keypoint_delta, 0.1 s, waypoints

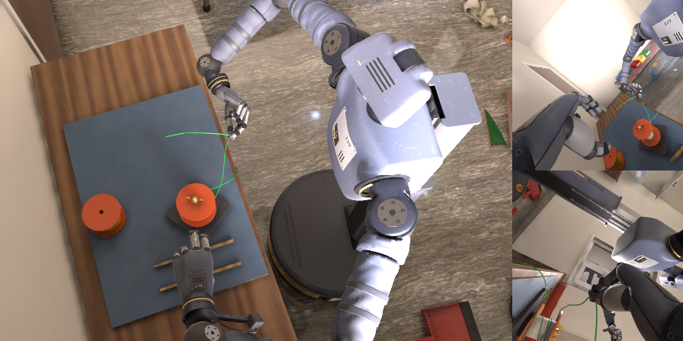R -51 1411 665, -16 16 -97, 98 -8 -18, 0, tips 17 44 125, 24 50 126, 8 47 125, -10 43 56, -22 42 51. L -110 1124 246, -20 87 46, 2 47 -88, 55, tips 15 -12 124, 24 -82 125, 7 -82 125, -10 -40 66, -21 -39 60. Base. Camera 2355, 1 93 36, 100 -1 0

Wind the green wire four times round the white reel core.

R439504509475507510474506505t500523490i497488495m497490494r500500500l501499501 L501500500498502496498498504t500501500i500500500m500499500r500500500l500500500 B501500500
